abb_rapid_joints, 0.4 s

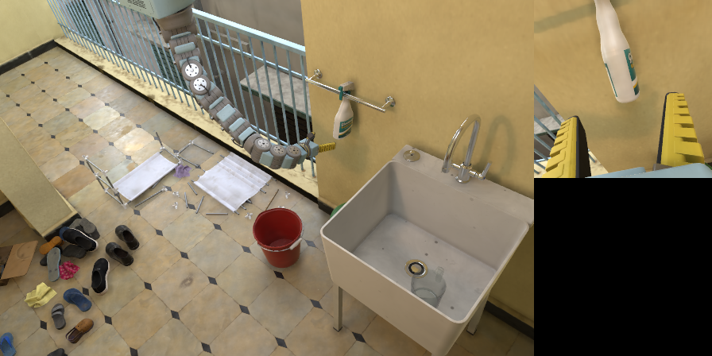R joints 29 15 -12 6 57 -30 -107, 696 218 855, 1 97 -26, 100 -1 0, 92. Torso joints 278. Base. Camera 1664 -873 2145, -56 42 -71, 71 69 -15
MoveAbsJ [28.8,15.3,-11.9,6.1,57.0,-30.5,-107.2], vmax, fine, tool0;
g_MoveTo 91.9;
Set_torso [277.8];
Set_base [0.0,0.0,0.0];

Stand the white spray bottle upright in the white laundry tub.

MoveAbsJ [22.7,17.0,-12.6,2.8,59.3,-26.2,-111.6], vmax, fine, tool0;
Set_base [-0.2,0.0,0.0];
